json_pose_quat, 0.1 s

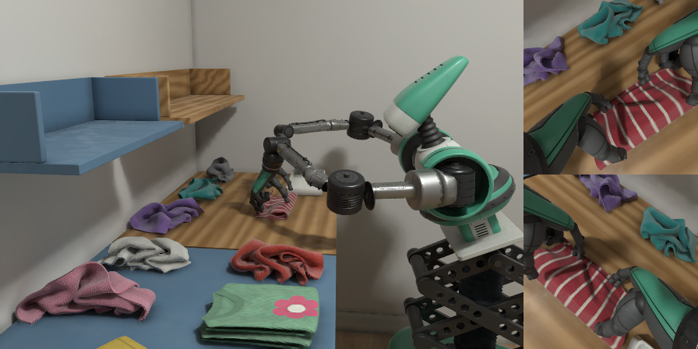R 641 -151 36, -41 18 -89, 91 19 -38, 79, tips 15 0 124, 24 94 125, 6 94 125, -10 40 66, -21 39 60. L 639 -17 34, -40 -19 -90, -92 14 38, 79, tips 15 0 124, 24 -94 125, 6 -94 125, -10 -40 66, -22 -39 60. Base. Camera 437 1544 511, 15 -96 -23, -99 -15 0
{"right": {"position": [0.641, -0.151, 0.036], "rotation": [0.223, -0.633, -0.739, 0.066], "gripper": 0.079, "thumb": [0.015, 0.000, 0.124], "index": [0.024, 0.094, 0.125], "middle": [0.006, 0.094, 0.125], "ring": [-0.010, 0.040, 0.066], "little": [-0.021, 0.039, 0.060]}, "left": {"position": [0.639, -0.017, 0.034], "rotation": [0.218, 0.653, -0.722, -0.064], "gripper": 0.079, "thumb": [0.015, 0.000, 0.124], "index": [0.024, -0.094, 0.125], "middle": [0.006, -0.094, 0.125], "ring": [-0.010, -0.040, 0.066], "little": [-0.022, -0.039, 0.060]}, "base": [0.000, 0.000, 0.000]}

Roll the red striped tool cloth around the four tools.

{"right": {"position": [0.642, -0.152, 0.039], "thumb": [0.015, -0.001, 0.124], "index": [0.024, 0.094, 0.126]}, "left": {"position": [0.640, -0.017, 0.037], "gripper": 0.080, "middle": [0.006, -0.096, 0.126], "little": [-0.021, -0.039, 0.060]}}
